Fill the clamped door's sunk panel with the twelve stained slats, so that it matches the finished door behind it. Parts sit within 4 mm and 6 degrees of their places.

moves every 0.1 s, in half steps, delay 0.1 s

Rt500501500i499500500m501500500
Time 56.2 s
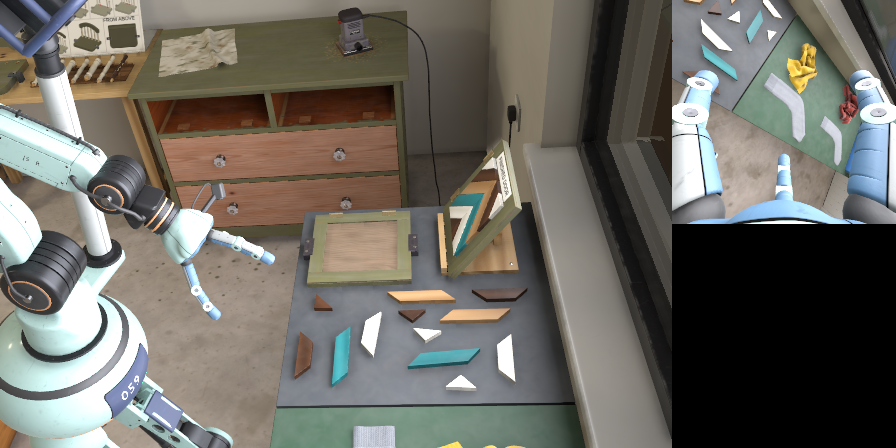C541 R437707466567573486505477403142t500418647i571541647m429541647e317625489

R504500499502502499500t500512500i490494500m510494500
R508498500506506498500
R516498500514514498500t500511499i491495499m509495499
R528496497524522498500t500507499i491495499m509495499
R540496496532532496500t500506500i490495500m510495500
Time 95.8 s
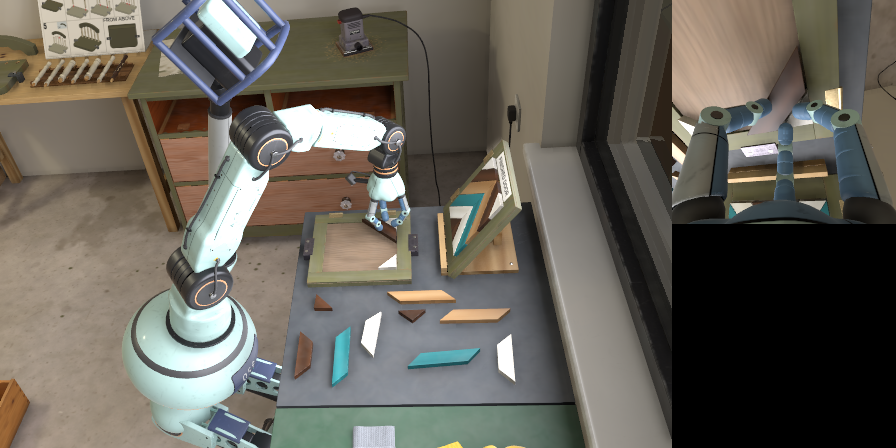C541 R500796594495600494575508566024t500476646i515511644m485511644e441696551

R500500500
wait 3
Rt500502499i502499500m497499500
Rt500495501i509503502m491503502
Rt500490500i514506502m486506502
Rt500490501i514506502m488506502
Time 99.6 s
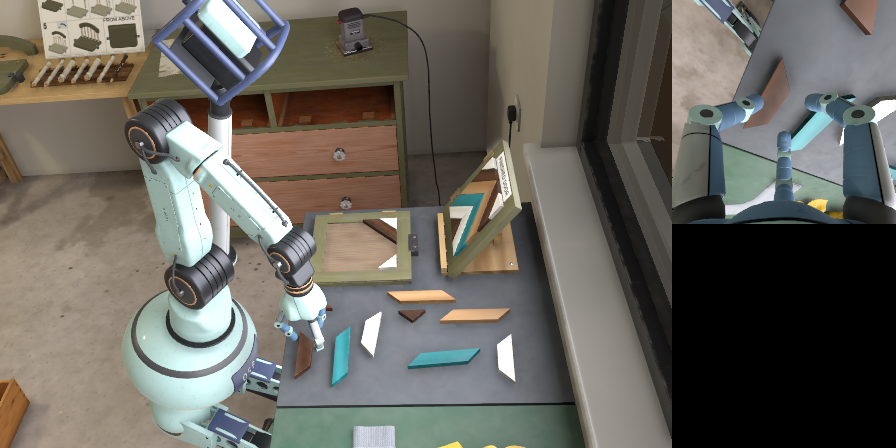C541 R453792501500600501600500495052t500466647i530517647m471517647e395681543

hold
hold
R500500500
hold
hold
R500508500
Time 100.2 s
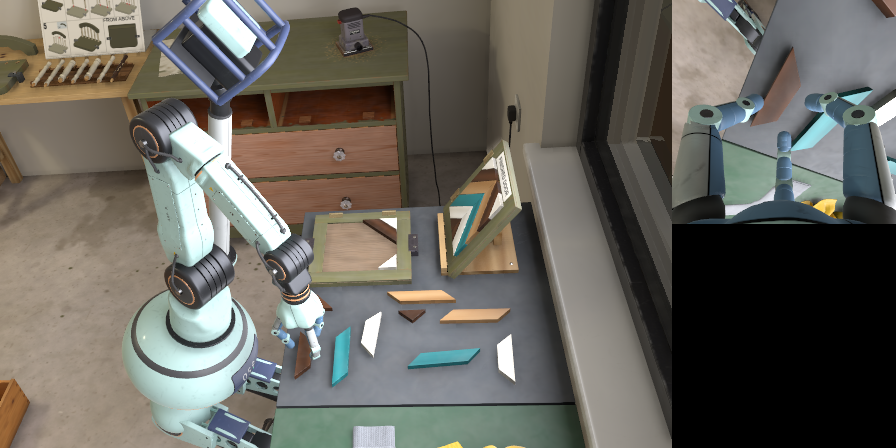C541 R452793498500600500600500493052t500466647i530517647m471517647e396681543

R502516499501500502500
R502522499501500504500
R502522499
R502518501
R501512502
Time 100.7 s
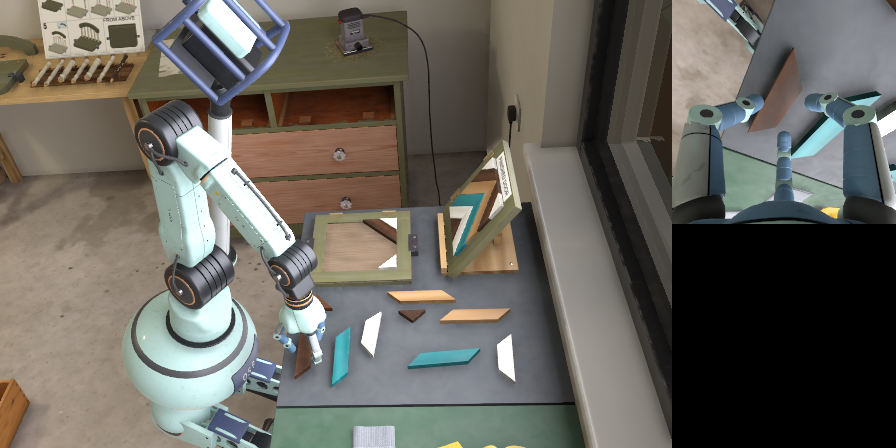C541 R452798498498600500600502493052t500466647i530517647m471517647e400681540

R500506500
hold
hold
Rt500507500i494496500m505497500
Rt500513500i489493500m510494500
Ri489494500m510494500
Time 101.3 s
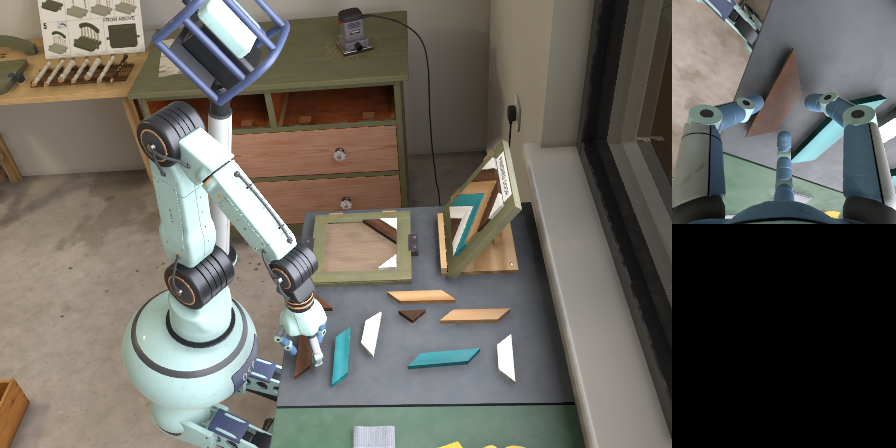C541 R452799498498600500600502493050t500467647i529517647m472517647e401681540

Rt500503499i496498498m504498499
Rt500506497i492495496m508495497
Rt500506497i492495496
Ri493495497m507495497
Ri495495498
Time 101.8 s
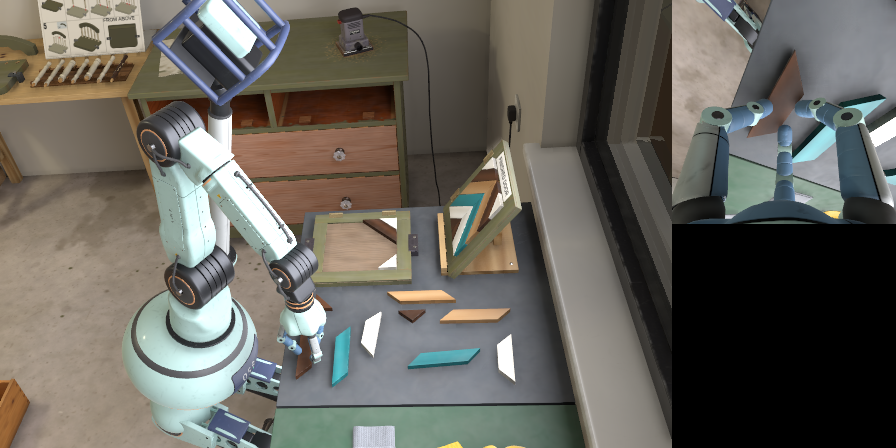C541 R452799498498600500600502493027t500477646i517512645m482512645e400681540

hold
Rm502496499
R500500500t500507498
R500494500
R501486502
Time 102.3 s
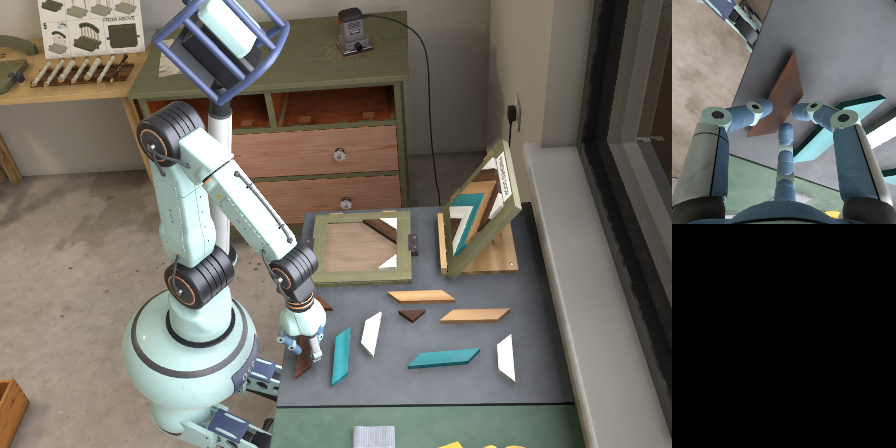C541 R452799498498600500600502493024t500477646i514511644m485511644e400681540

R506470507500502500500
R513458517500506500500
R524458535500512500500
R537466554500518500500
R548478574500526500500
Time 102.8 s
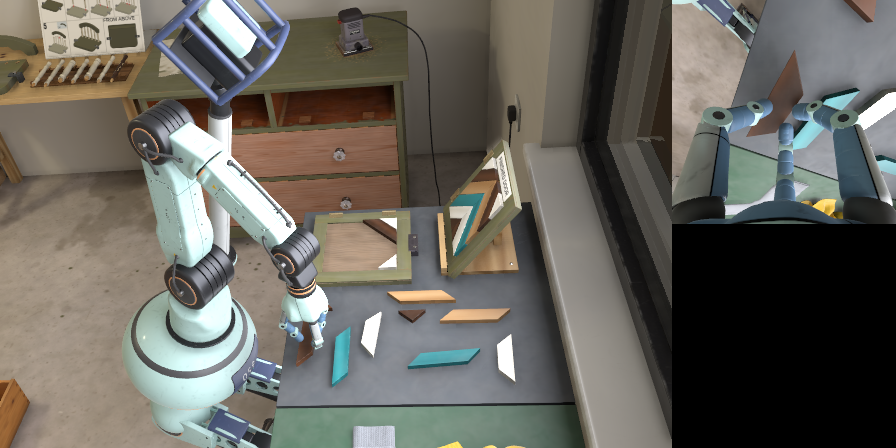C541 R455791502498600500599502489024t500477647i514511644m485511645e395681542

R558488588500532500500
R562496594499532498500
R564500595499532498500
R564500597501534498500
R564502597501532498500
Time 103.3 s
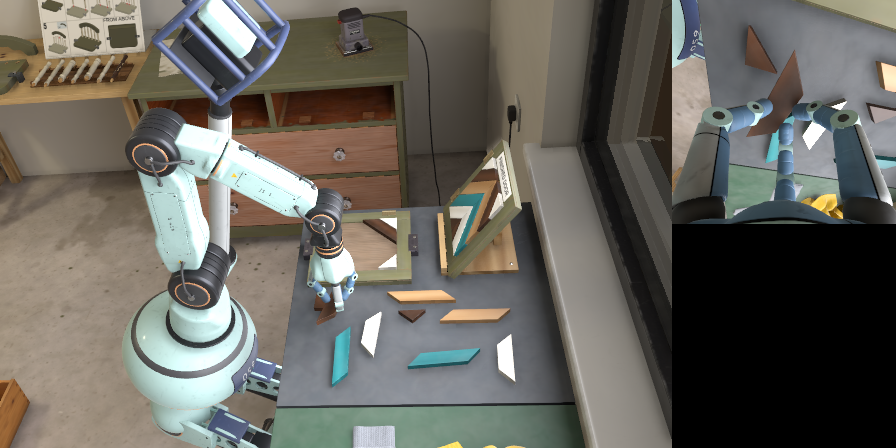C541 R471788526499600499592501462024t500477647i514511644m485511645e397681532

R564502597501532498500
R564504597501534498500
R562508594501532498500
R559512590502530499500
R548514572502526499500
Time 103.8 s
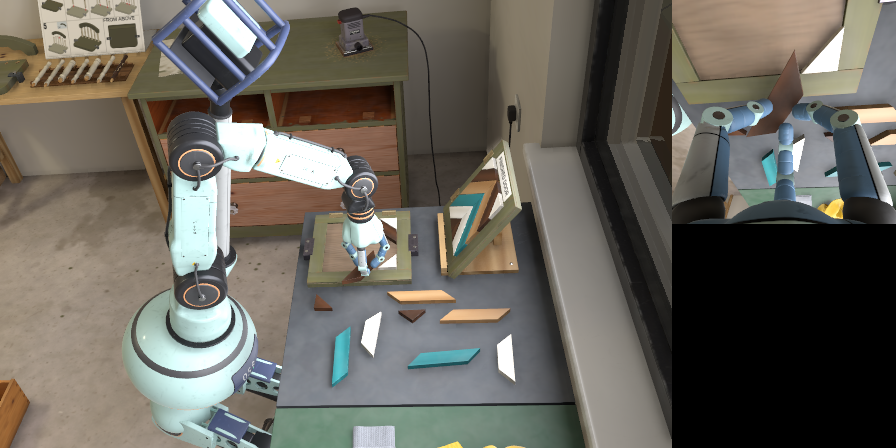C541 R488788551500600499577500436024t500477647i514511644m485511645e415684531

R536514553501518498500
R521510532501510498500
R513508517502506499500
hold
hold
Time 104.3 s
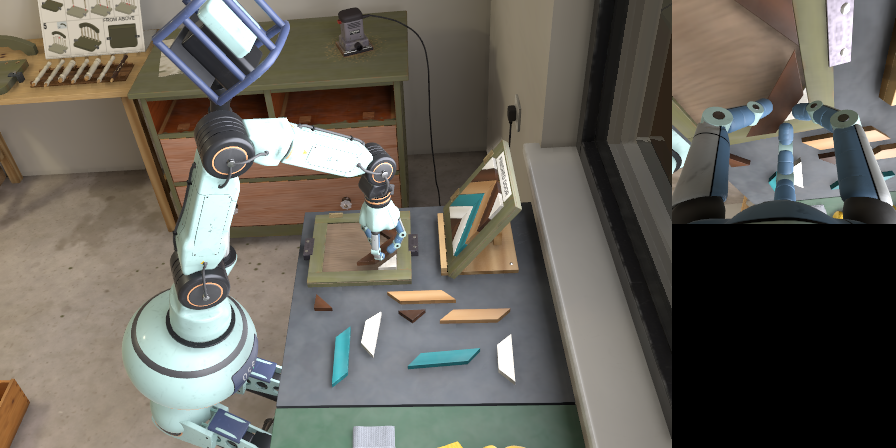C541 R497791564500600499566500425024t500477647i514511644m485511645e426687535

hold
R501508498507500504500
R504514493513498509500
R504514493508498508500
R501510498
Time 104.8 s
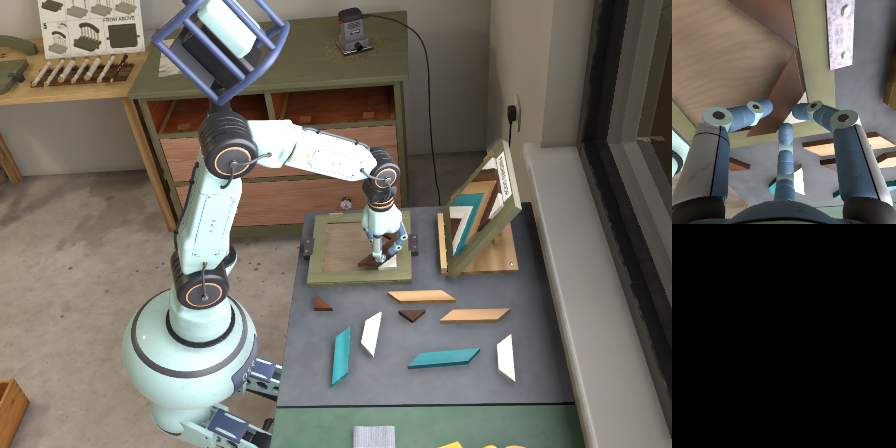C541 R497793564496600505566506425024t500477647i514511644m485511645e428688535

R501508502
R502504501
R502504501
R500506500
R501506498
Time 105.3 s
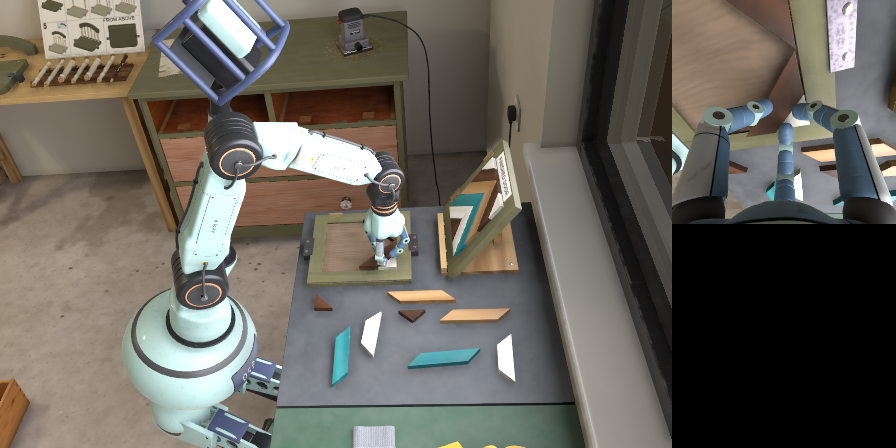C541 R498795564495600505566507426024t500477647i514511644m485511645e430689536

R503504497
hold
R502500499
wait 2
Rt500505498i500497499m500497499
Rt500499499i506501501m494501501
Rt500492500i513505502m488505502
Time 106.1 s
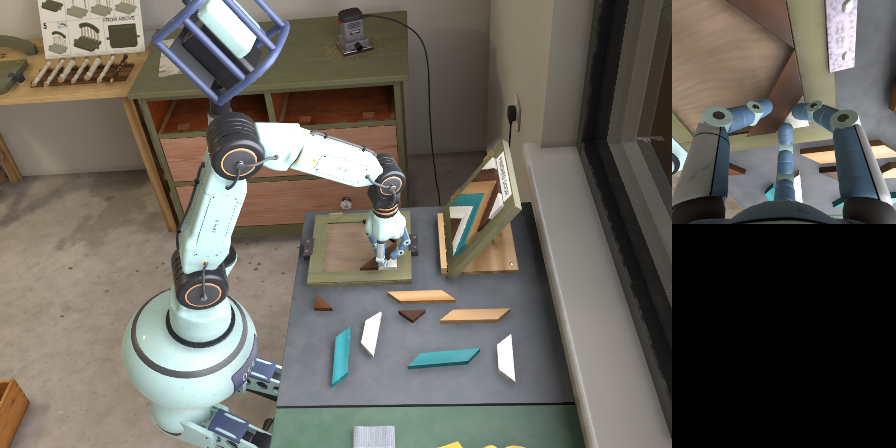C541 R498796563495600505566507426023t500477647i514511644m485511645e430689536

Rt500490500i515506502m486506502
Ri514507502m487507502
Ri512506501m489506501
Ri505503501m490505501
Ri500500501m494503501
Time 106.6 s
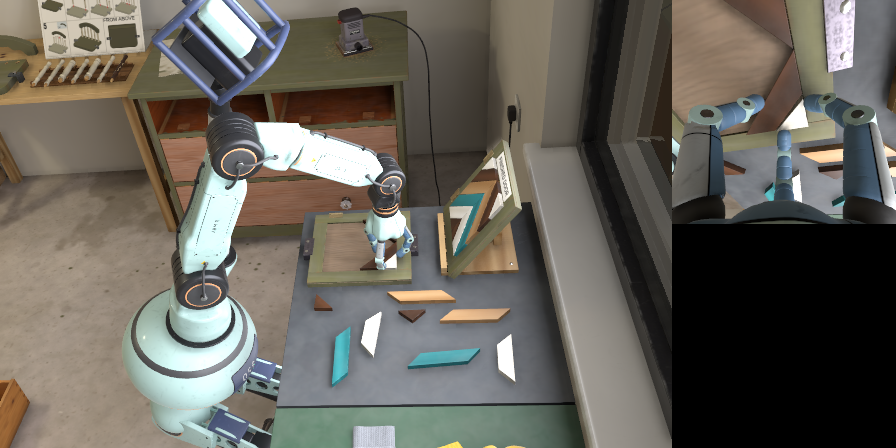C541 R498795563495600505566507426051t500467647i530517646m472516646e430689536

R500498500i498499500m501499500
R500496500
R500492500m504498500
R500488500
R503484495500502500500
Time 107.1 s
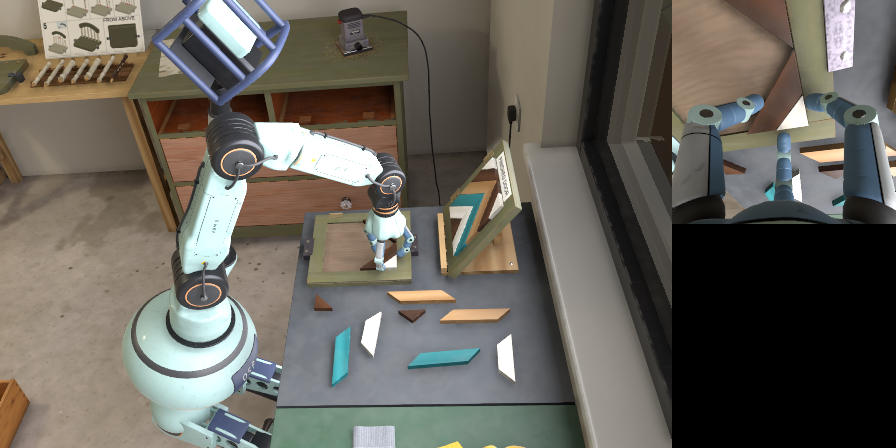C541 R498795563495600505566507426053t500466647i530517647m469518647e430689536

R510482489500506500500
R521482476500512500500
R535486458498518499500
R552490439498526499500
R565494423498534499500
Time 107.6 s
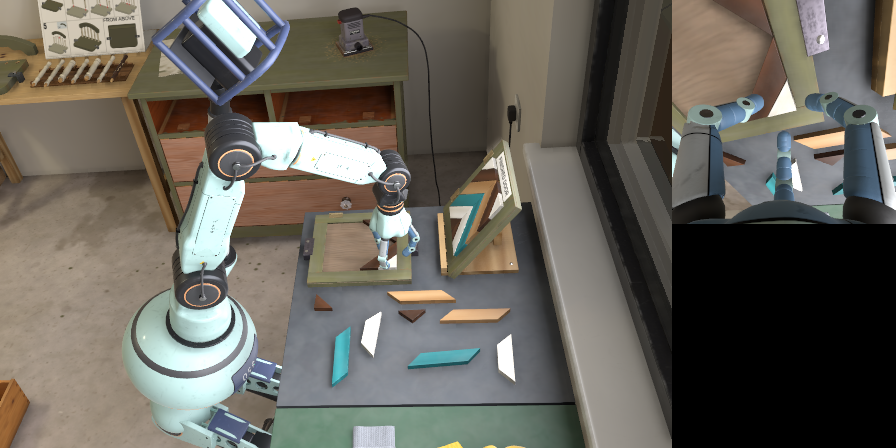C541 R502790558496600505560507420052t500466647i530517647m470517647e430689535

R573496417495538497500
R580498417495540497500
R582502417495540497500
R582504419495540497500
R583506423494538500500
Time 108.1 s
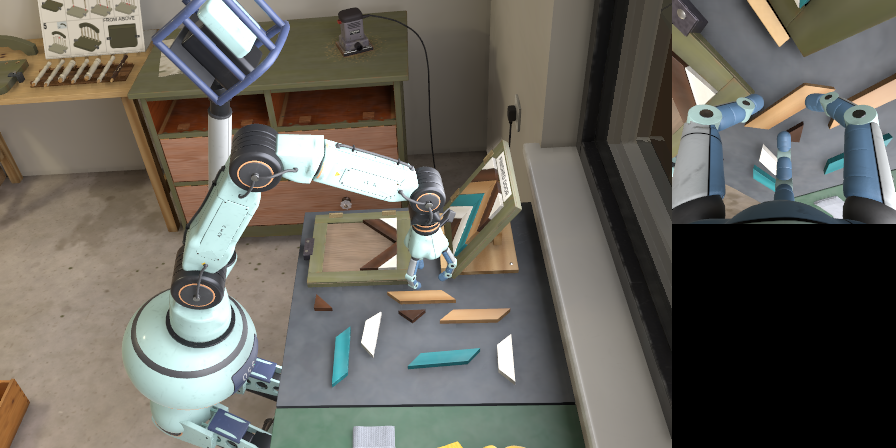C541 R522789536499600504529504404052t500466647i530517647m471517647e442695532

R584510424494538500500
R574514435496534499500
R555516450497526497500
R537514468498518499500
R523510484498510499500
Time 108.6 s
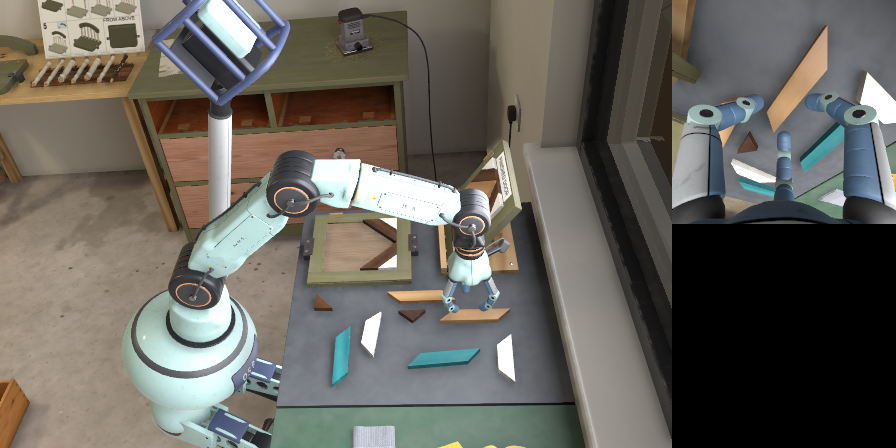C541 R542792517499600501497501400052t500466647i530517647m471517647e458709526

R511506493
hold
R500500500
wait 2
R500508500
R500516500
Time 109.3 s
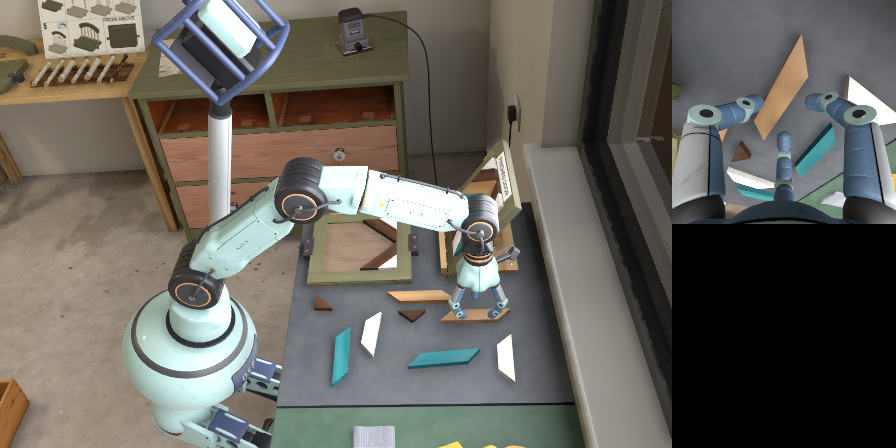C541 R545794515500600500493500400052t500466647i530517647m471517647e461712526

R502522499
R502522499
R500518500
R500512500
hold
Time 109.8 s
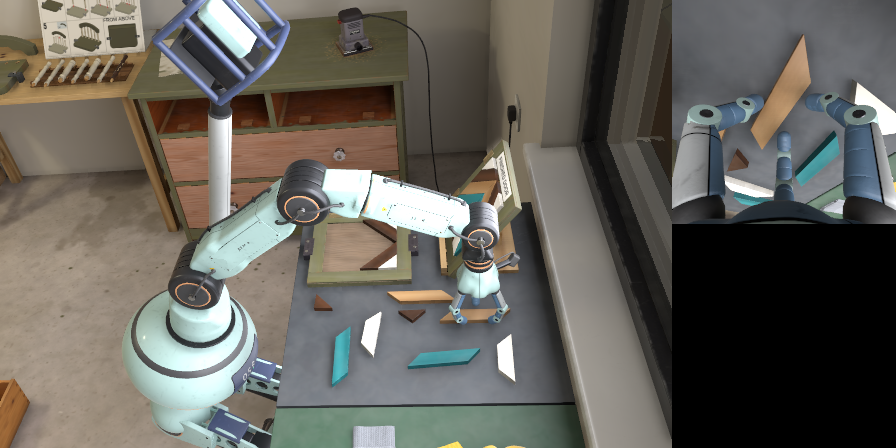C541 R545799514500600500493500400052t500466647i530517647m471517647e462713526

R500502500
hold
hold
Rt500512500i490494500m510494500
Rm511494500
Rt500511500i490494500m510494500
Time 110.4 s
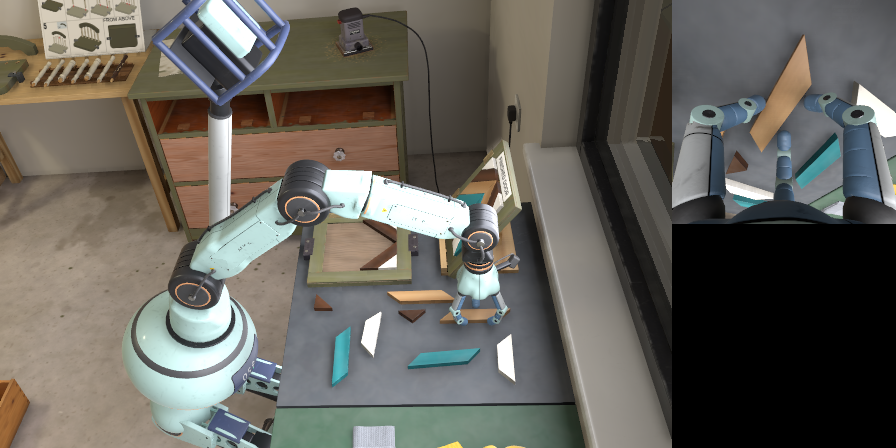C541 R545799514500600500493500400043t500472647i526515647m474515647e462713526

Rt500502499i497498499m503498499
Rt500503498i495496497m505496497
Ri495496497
Rm504497497
hold
